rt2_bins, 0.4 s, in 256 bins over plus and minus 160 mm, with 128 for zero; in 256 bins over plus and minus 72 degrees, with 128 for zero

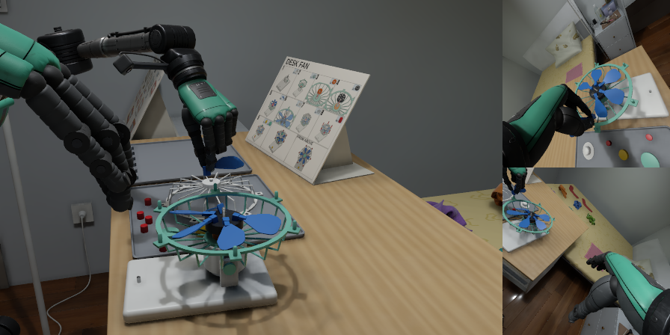R 420 -239 322, 0 0 -100, 91 42 0, 96, tips 15 -12 123, 21 106 124, 4 106 125, -13 107 122, -28 104 102. L 487 226 181, 6 2 -100, -60 80 -2, 0, tips 15 -36 125, 16 -56 126, 7 -45 65, -10 -41 57, -22 -41 52. Base. Camera 574 -510 442, -2 94 -34, 100 2 -1

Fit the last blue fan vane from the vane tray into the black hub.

0 128 128 128 128 128 128 0 128 128 128 128 128 128 128 128 128 128 128 128 128 128 128 159 78 120 128 127 137 254 128 128 128 128 128 128 128 128 128 128 128 128 128 128 128 128 128 128
